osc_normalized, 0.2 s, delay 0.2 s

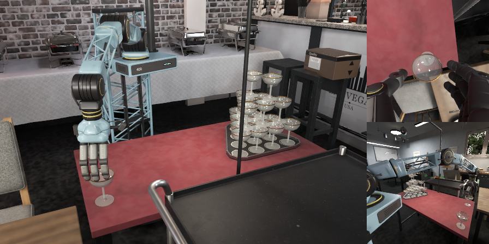R 759 -621 151, 0 0 -100, 82 -58 0, 102, tips 0 -63 176, 30 54 178, 0 63 178, -30 55 178. Base. Camera 1633 -997 689, -70 61 -39, 66 75 -1

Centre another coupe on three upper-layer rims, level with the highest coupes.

[-0.001, 0.001, -0.072, 0.000, 0.000, 0.000, -0.35, 0.000, 0.000, 0.000, 0.000, 0.000, 0.000, 0.000, 0.000, 0.000, 0.000, 0.000, 0.000, 0.000, 0.000, 0.000]
